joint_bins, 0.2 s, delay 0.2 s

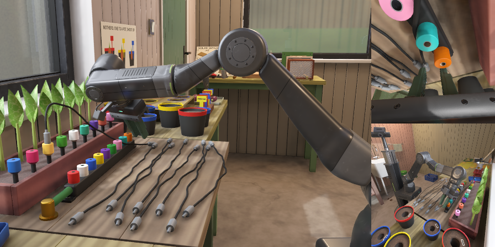R joints 17 55 40 -30 95 -70, 632 -344 47, -31 -42 -85, 81 -59 0, 24. Torso joints 227. Base. Camera 522 716 314, -2 -98 -22, -100 2 0

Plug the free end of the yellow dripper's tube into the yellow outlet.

129 120 144 130 111 117 33 128 128 128 128
